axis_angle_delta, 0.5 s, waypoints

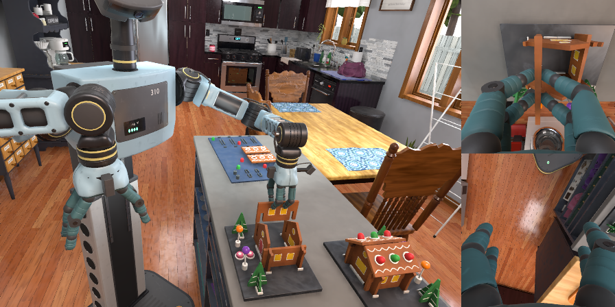R 332 -291 290, 0 0 -100, 36 93 0, 112, tips 19 -66 131, 19 66 131, -19 66 131, -19 -66 131. L 507 150 165, 0 0 -100, 69 -72 0, 2, tips 19 9 131, 19 -9 131, -19 -9 130, -19 9 131. Base. Camera 728 -538 653, -45 78 -43, 84 53 8

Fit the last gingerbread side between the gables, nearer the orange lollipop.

right position: 0.0 0.0 0.0; index: 0.0 0.0 0.0; middle: 0.0 0.0 0.0; ring: 0.0 0.0 0.0
left position: -0.3 0.1 -1.0; rotation: 0.96 0.27 -0.01 0.8; gripper: 0.0; thumb: 0.0 -1.5 -0.7; index: 0.0 2.4 -1.3; middle: 0.0 2.2 -1.3; ring: 0.0 -2.1 -1.2
base: 0.0 0.0 0.0
